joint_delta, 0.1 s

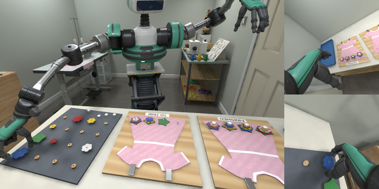R joints 82 53 -92 44 -119 48 -122, 626 -592 835, 2 -1 -100, 63 -78 2, 56, tips 15 11 125, 23 82 125, 6 83 125, -10 40 66, -22 39 59. L joints 17 110 19 103 105 -77 20, 446 396 1221, 0 0 -100, -100 0 0, 96, tips 15 12 123, 21 -106 124, 4 -106 125, -13 -107 122, -28 -104 102. Torso joints 248. Base. Camera 1083 -152 1264, -89 10 -45, 13 99 -3

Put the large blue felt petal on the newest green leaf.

R490489500481502487499499t500500500i500500500m500500500r500500500l500500500 L502499500501500499500500 B500500500
